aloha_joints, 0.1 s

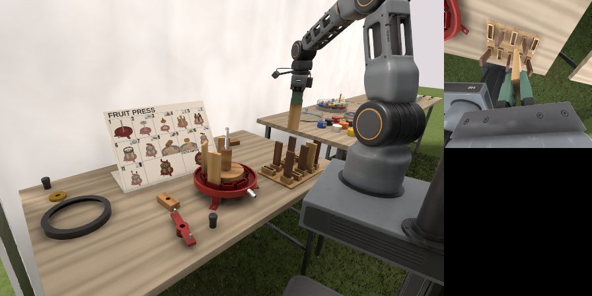R joints 40 14 107 0 59 -53, 380 -270 301, 0 -1 -100, 22 -97 1, 11. Torso joints 519. Base. Camera 58 719 500, 52 -76 -38, -82 -58 3
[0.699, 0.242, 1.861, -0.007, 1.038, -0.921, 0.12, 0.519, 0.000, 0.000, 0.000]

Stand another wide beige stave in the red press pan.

[0.588, 0.161, 1.964, -0.007, 1.015, -0.949, 0.06, 0.519, 0.000, 0.000, 0.000]
